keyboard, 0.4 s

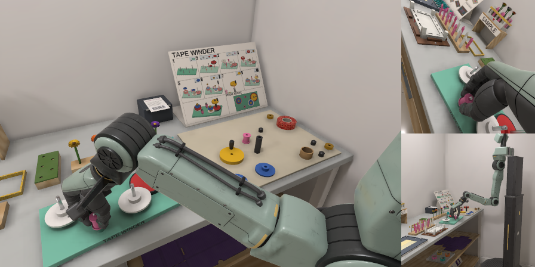R -224 426 322, 0 100 0, -88 0 48, 14, tips 20 39 149, 31 70 151, 8 72 150, -13 52 67. Base. Camera 483, 0 54 84, 100 0 0

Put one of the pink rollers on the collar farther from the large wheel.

> f2 w1 z6 thumb 0 -3 0 index 0 4 0 middle 0 3 0
